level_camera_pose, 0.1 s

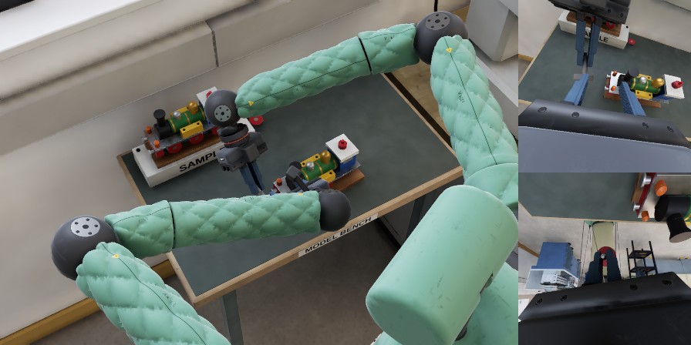R -61 1371 948, 33 79 -51, 73 13 67, 9. L 9 1349 923, -42 61 67, 85 0 53, 56. Base. Camera 1552, -3 81 59, 100 4 0
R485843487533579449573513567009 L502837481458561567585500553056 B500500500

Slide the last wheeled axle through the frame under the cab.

R489839491538571441579508561000
